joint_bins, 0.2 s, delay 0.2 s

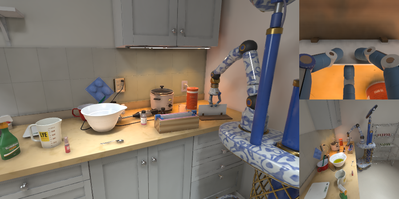R joints 18 17 12 115 -5 48 -44, 453 -56 100, 0 0 -100, 75 66 -1, 21, tips 0 -19 147, 16 9 147, -16 9 146. Torso joints 580. Base. Camera -538 938 497, 89 -38 -25, -39 -92 -1

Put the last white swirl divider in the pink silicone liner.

128 128 128 128 128 128 128 28 128 132 128 123 126 128 131 126 128 128 128 128 128
